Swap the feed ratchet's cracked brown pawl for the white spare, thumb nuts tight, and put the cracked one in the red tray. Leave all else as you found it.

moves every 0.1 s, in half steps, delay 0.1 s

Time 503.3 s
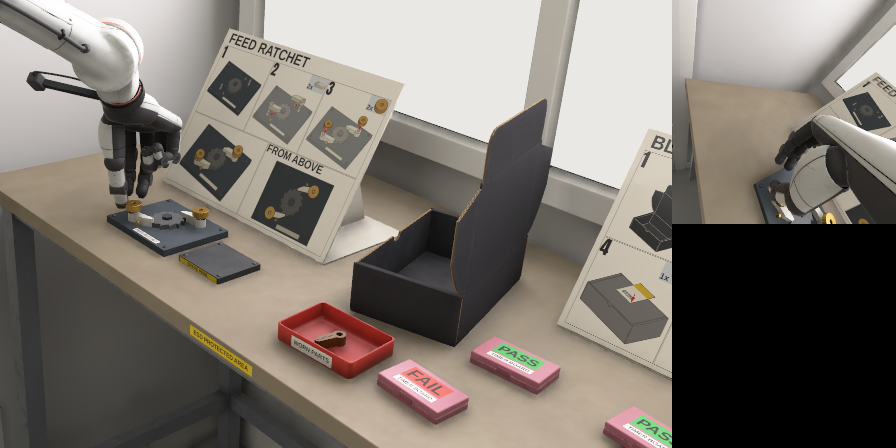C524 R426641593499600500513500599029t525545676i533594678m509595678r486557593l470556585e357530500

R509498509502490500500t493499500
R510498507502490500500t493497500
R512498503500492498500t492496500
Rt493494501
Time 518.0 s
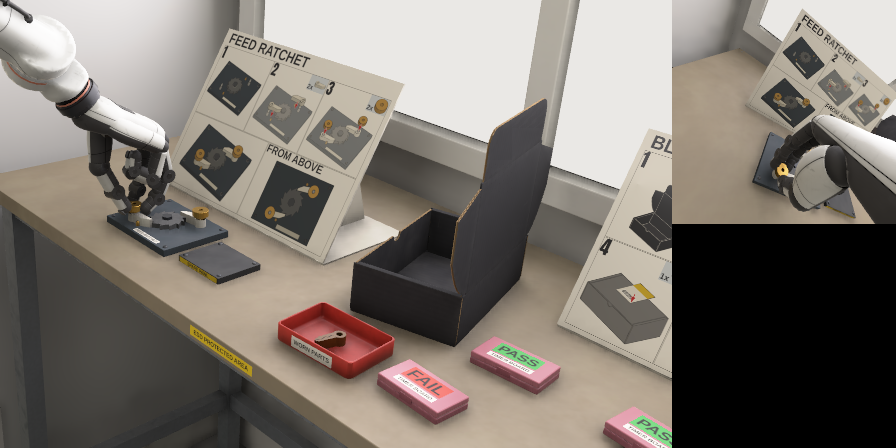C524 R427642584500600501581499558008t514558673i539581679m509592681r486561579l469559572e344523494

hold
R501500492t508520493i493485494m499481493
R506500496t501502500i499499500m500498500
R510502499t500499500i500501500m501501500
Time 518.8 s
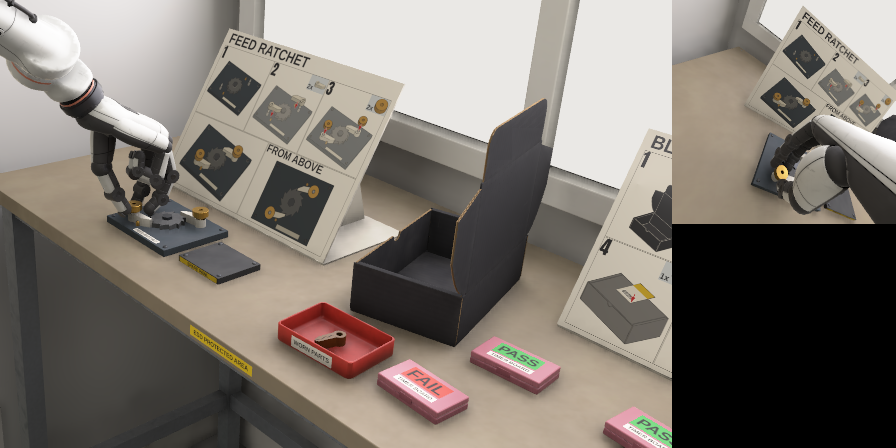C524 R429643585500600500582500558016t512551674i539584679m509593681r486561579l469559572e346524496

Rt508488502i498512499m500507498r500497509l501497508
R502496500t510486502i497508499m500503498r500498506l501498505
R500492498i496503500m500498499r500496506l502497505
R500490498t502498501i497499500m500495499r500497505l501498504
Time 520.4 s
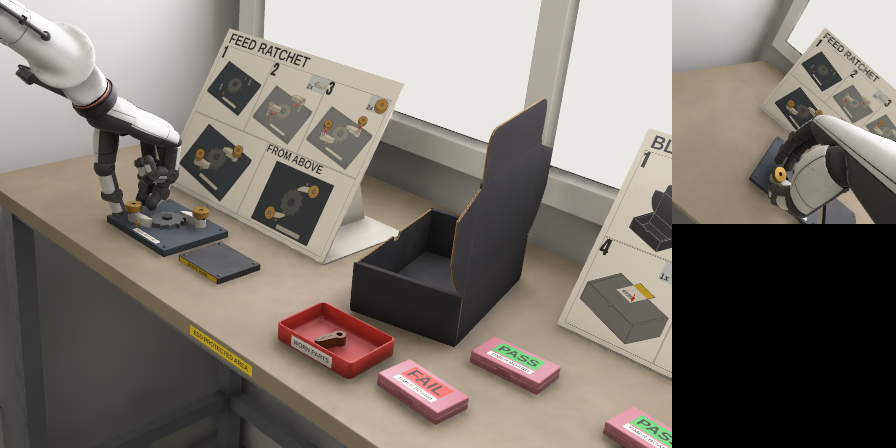C524 R429642585500600499562500578034t521538677i534594678m509594678r486557594l469555584e348524494

R500498498500468500500
R500498498500464502500
R500498498502458502500
R500498498502454502500
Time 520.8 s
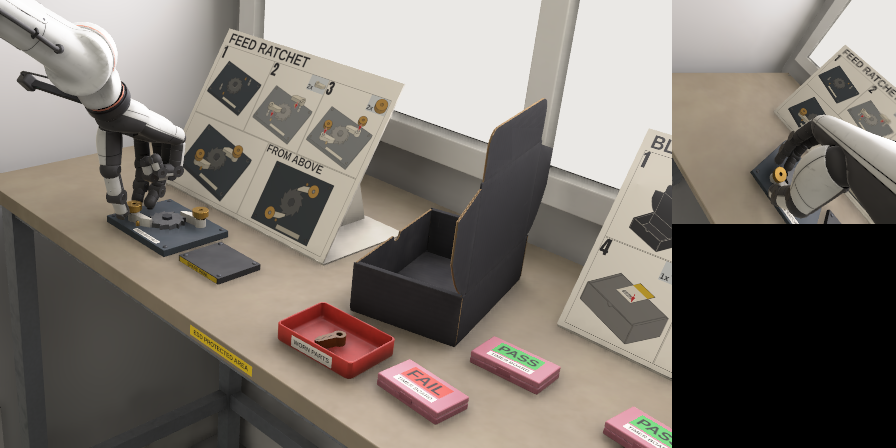C524 R430642585500600499540501592034t521538677i534594678m509594678r486557594l469555584e351526495

R500500498502450502500
R502500498500450502500
R500500496500462500500
R500498496
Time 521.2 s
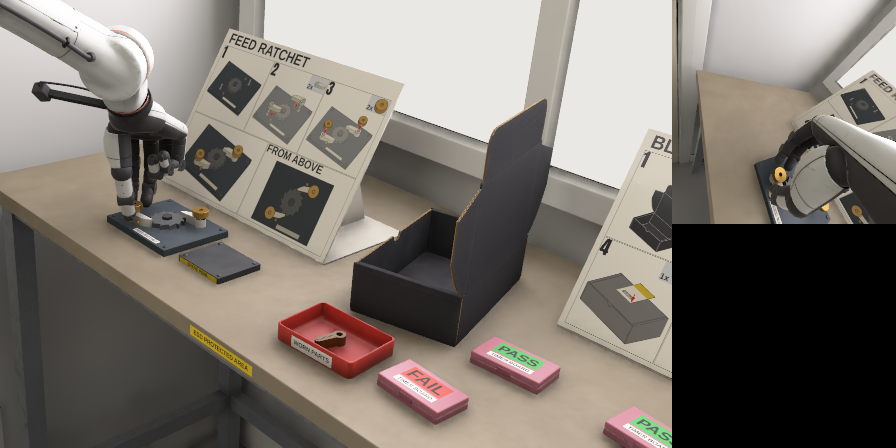C524 R430642585501600500505500600034t521538677i534594678m509594678r486557594l469555584e358529497

R498498496500496502500
hold
R500500498
hold
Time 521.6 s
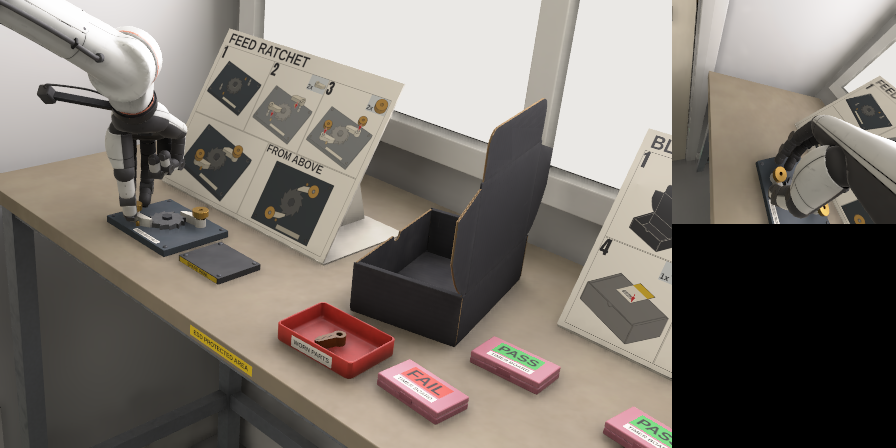C524 R430642585500600500501500600034t521538677i534594678m509594678r486557594l469555584e360530497

R500490498
R498476498
R498466498
R498466498
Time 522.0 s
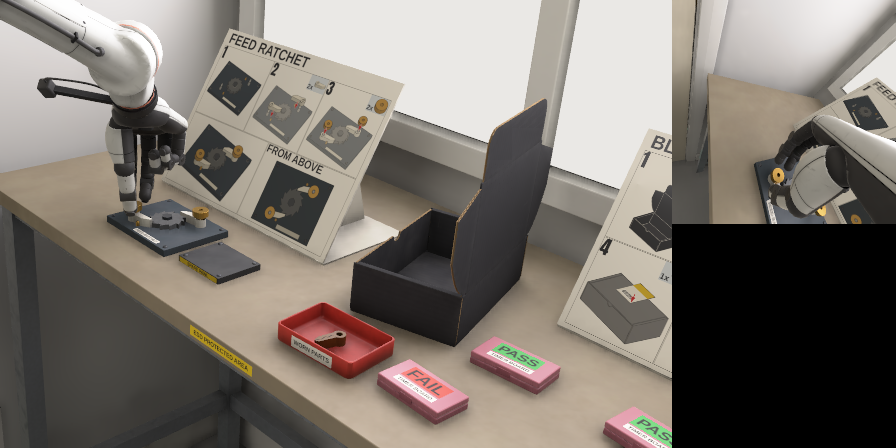C524 R430639585500600500501500600034t521538677i534594678m509594678r486557594l469555584e359530497

R500474498
hold
hold
hold
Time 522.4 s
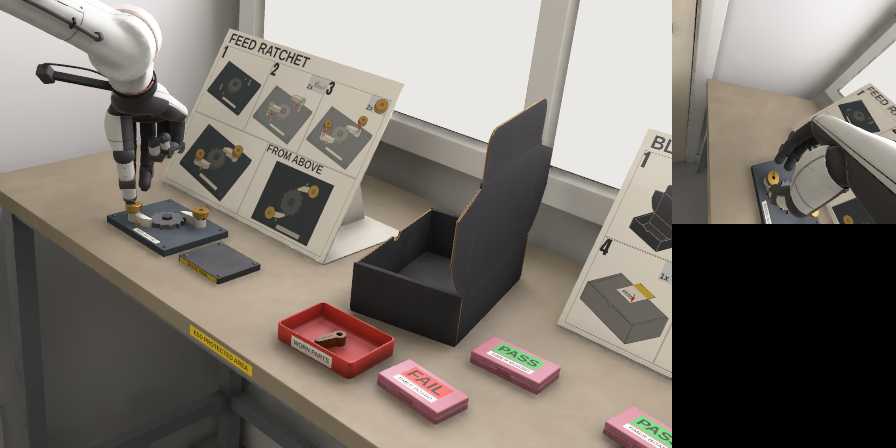C524 R430635585500600500501500600034t521538677i534594678m509594678r486557594l469555584e358529496

hold
Rt500498500i499504501m500499499
Rt500486502i498518503m498485488
Rt500467502i496537502m498473466
Rt500455499i492542498m499473446
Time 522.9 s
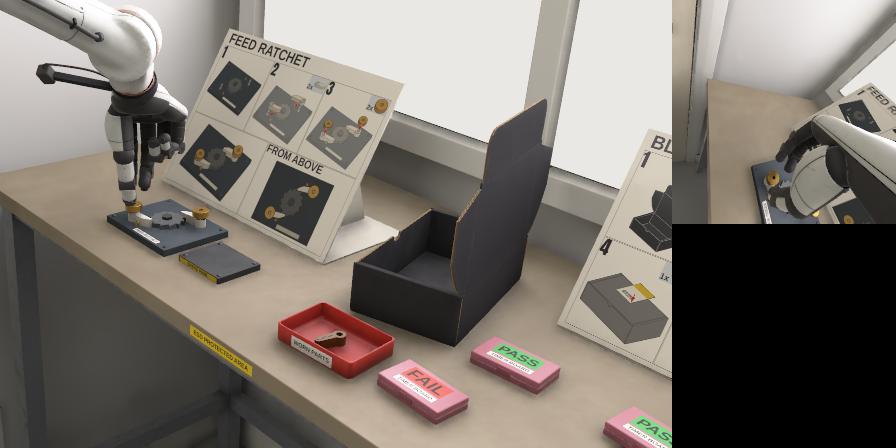C524 R430635585500600500501500600044t521530678i533606681m508584670r486557594l469555584e358529496

Rt500461496i492535495m502486447
Rt500477496i492519496m501495468
Rm501497488
Rm500499493
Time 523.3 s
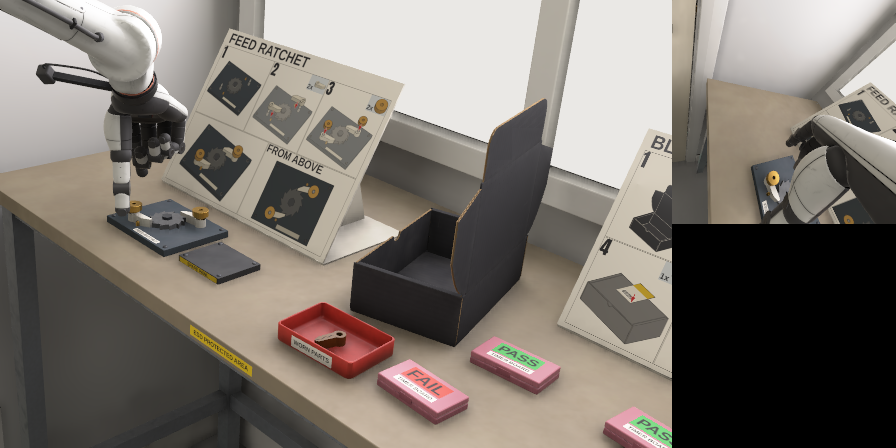C524 R430635585500600500501500600098t521485675i523648677m508562611r486557594l469555584e358529496

hold
Rt500507501i499491502
R500498500t500511501i499485502
Rt500513501i500483501
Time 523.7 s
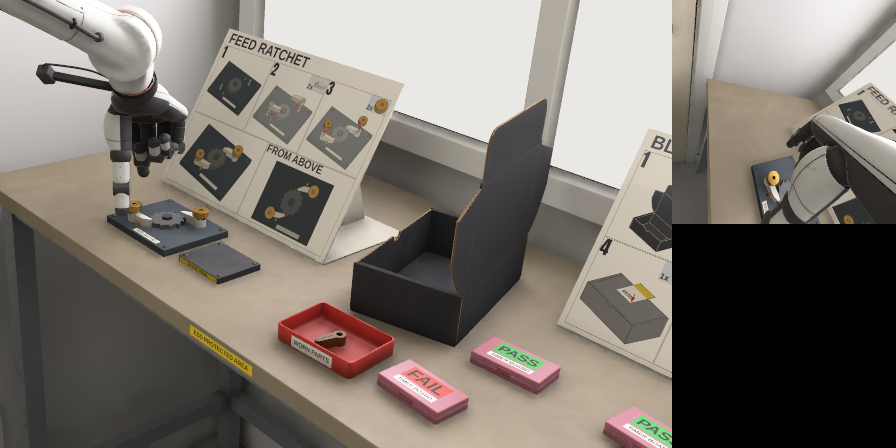C524 R430635585500600500501500600092t521489676i521643677m509562605r486557594l469555584e358529496

Rt500513500i500488500
Rt500512500i500489500
Rt500512500i500488500
Rt500513500i500488500
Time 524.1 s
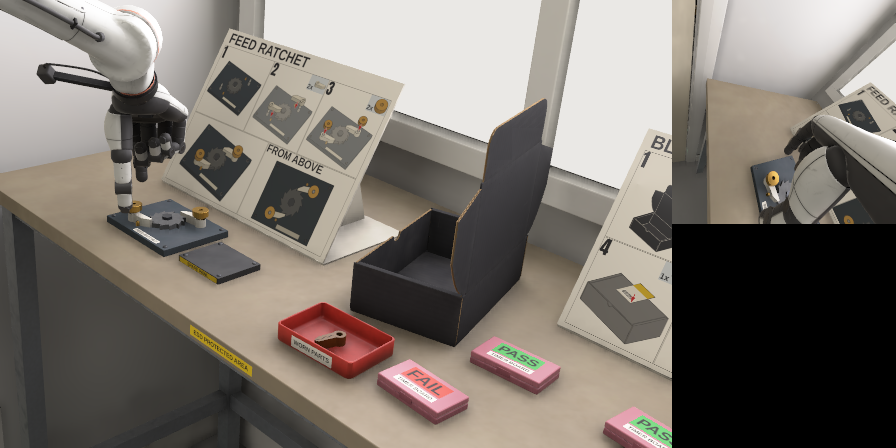C524 R430635585500600500501500600067t521505677i521625678m509562605r486557594l469555584e358529496

Rt500512500i500488500
Rt500510500i500489500
Rt500510500i500495500
Rt500499500i500499500
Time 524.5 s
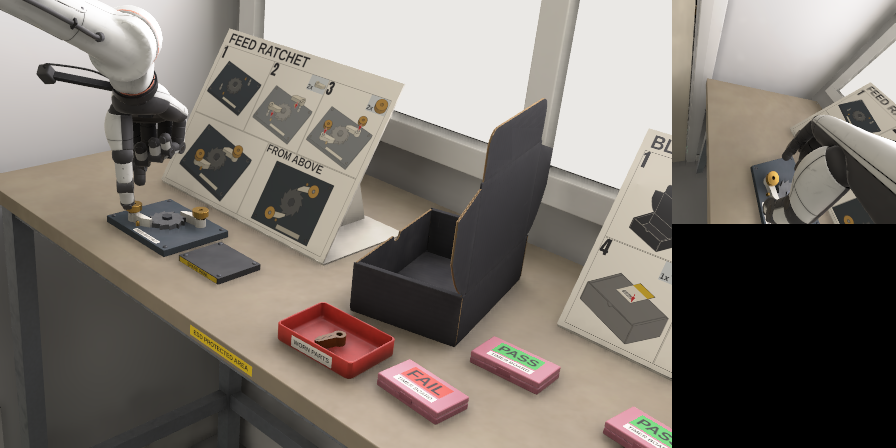C524 R430635585500600500501500600045t521519677i521610678m509562605r486557594l469555584e358529496

Rt500505499i500493499m500500499r500500499l501500499
Rt500501500i500498500m501500500r499500500l501500500
Rt500505500i500499500m500500501
Rt501508500i501493500m500500499r500500499l500500499
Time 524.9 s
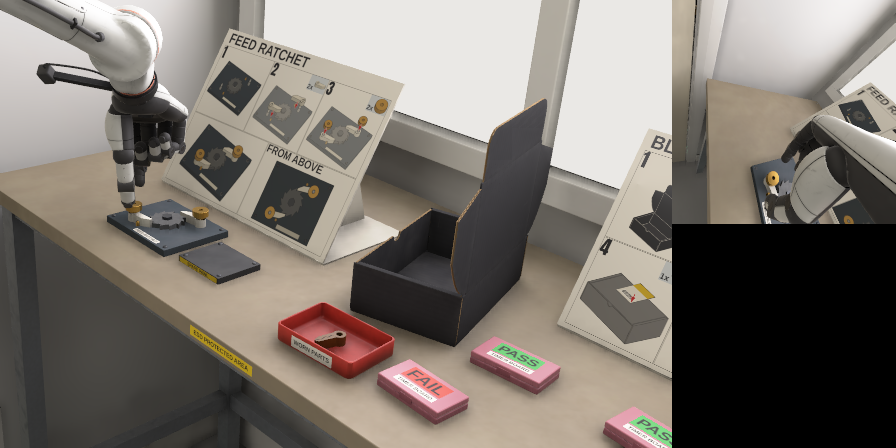C524 R430635585500600500501500600039t521523676i521606678m509562605r486557593l470555584e358529496

Rt500502500i500501500m499500500r500500501l500500501
Ri500501500
Ri499504500m500500501r500500501
hold
